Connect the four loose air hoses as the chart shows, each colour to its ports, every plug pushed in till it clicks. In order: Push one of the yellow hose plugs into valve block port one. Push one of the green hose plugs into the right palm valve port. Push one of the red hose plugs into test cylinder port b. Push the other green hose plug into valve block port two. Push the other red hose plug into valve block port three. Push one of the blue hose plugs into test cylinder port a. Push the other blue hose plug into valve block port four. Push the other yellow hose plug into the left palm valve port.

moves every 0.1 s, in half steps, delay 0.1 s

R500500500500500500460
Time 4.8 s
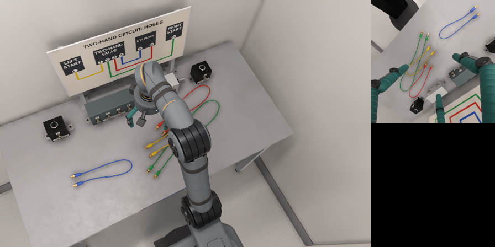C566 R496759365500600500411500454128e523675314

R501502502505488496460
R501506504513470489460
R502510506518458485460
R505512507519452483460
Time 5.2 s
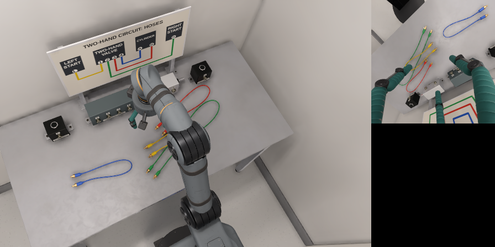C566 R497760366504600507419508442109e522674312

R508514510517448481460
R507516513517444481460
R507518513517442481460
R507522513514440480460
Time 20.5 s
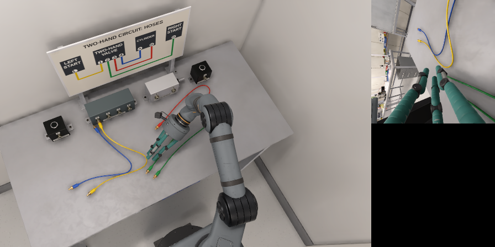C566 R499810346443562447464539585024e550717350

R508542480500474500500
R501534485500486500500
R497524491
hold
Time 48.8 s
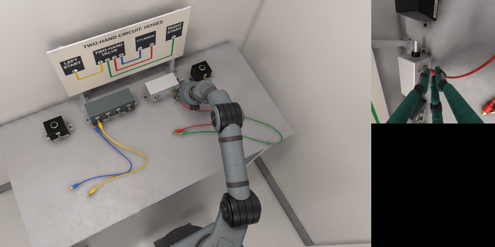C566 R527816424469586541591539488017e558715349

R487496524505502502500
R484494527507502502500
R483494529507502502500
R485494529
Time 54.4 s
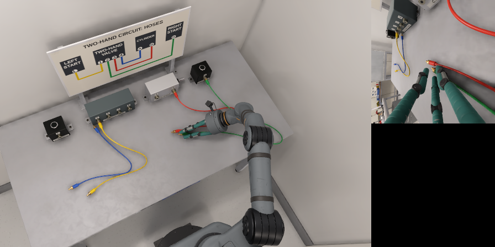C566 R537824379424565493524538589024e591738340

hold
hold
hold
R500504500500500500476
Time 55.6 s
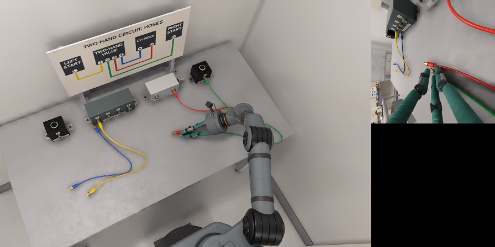C566 R537825379424564493524538590017e591738340

R485448499493510498500
R469428496489516498500
R452422489483524500500
R440432485479528501500
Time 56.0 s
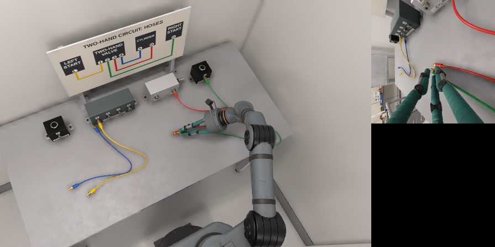C566 R535818378424565495529541586017e589728338

R432450481477530502500
R428466481478530503500e460460471
R427480479478530503500e458474472
R429490478480530505500e457480475
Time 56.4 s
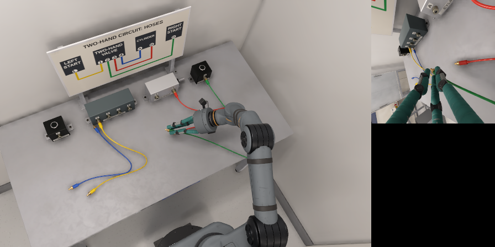C566 R519804375423564503549555568017e581714331

R431494479480530505500e458486472
R430496482479532507500e457492475
R431498484480532509500
R430498488482530510500
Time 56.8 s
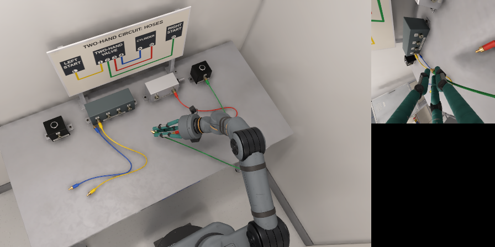C566 R503802370422562512560566545017e571711326

R428498493482530510500
R427498498482530510500
R427500502483532512500
R426502511484532514500
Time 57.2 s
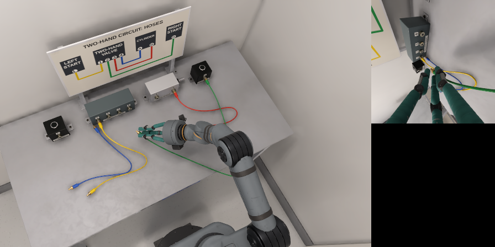C566 R487802368421558522562576521017e561712321

R424504518486532515500
R423514527489532517500
R427526534489530517500
R439536538491528516500e459570491
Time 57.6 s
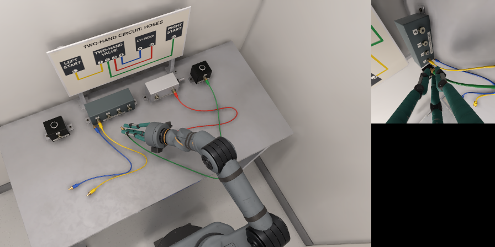C566 R472803371422553533556583499017e549718318

R454544539494524513500e466576495
R468542535497518510500
R478536529498512507500
R488528521
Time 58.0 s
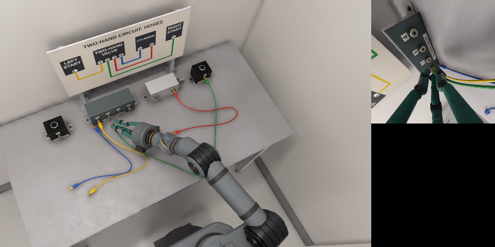C566 R459812380424547544544588483017e541733319

R495518517
R497508510
hold
R500500500
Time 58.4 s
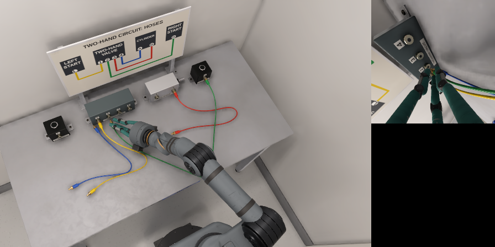C566 R457817383424546546542589481017e539739321

hold
hold
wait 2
R497498510500502500500
R495498517
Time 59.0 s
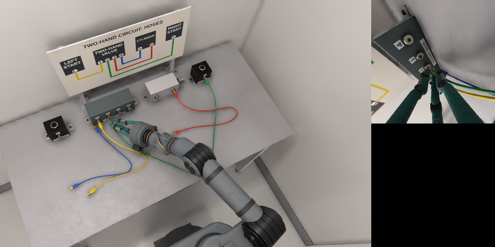C566 R457817383424546546542589481017e539739321

R495500515
R495500510
R495498510
R496498512502502499500
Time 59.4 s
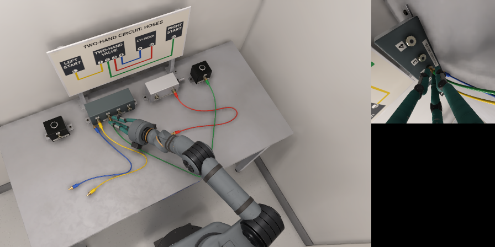C566 R456817386424546546542589481017e538740322

R493496517503504501500
R491494522
R490494525
R489492529503504503500
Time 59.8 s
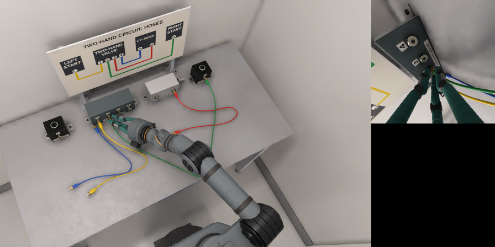C566 R455817387425546547543589481017e538740323

R489492529
R491492522
R495494515
R498498505503502503500
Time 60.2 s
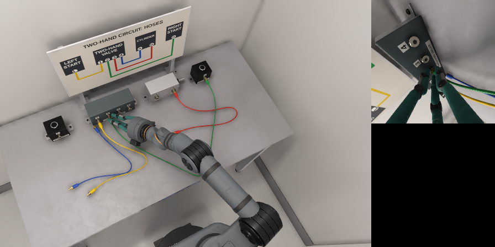C566 R455817389425547547543588481017e537740325

R499500498501500502500
R502502493
R504502492
hold
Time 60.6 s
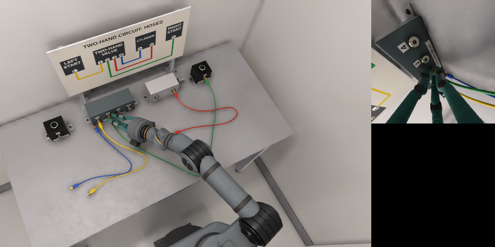C566 R455817389425546547542589481017e538740324

R504502492497498499500
hold
hold
R504502492499498498511
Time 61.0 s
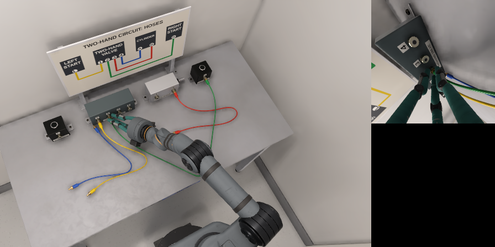C566 R455817389424546547542589481017e538740324

hold
hold
hold
hold
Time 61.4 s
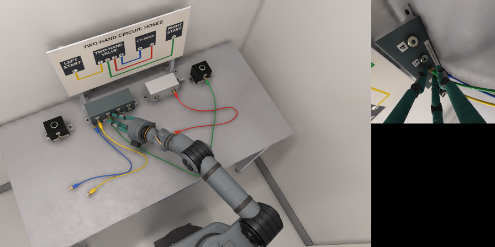C566 R455817388424546547542589481028e538740324

hold
hold
R511478488501496497500
R524456477503492497500
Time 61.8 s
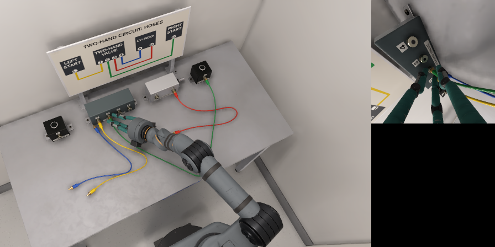C566 R455817387424547546543588481028e538740324

R543446477506482492500
R558452478508470487500
R567464487510466486500
R569478493510466486500
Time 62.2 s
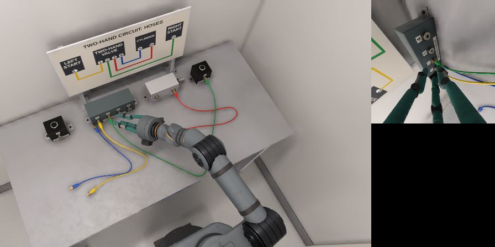C566 R464806383422549539550586491028e545726324

R568484495512464485500
R565490498512464487500
R562496502513466489500
R562500502515466488500
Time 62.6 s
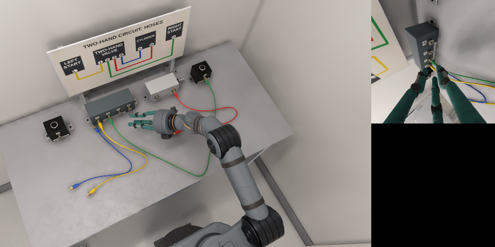C566 R479803382420555524558580513028e555718330

R560500502516466490500
R560500502516464492500
R561502504516466492500
R561502504516466492500
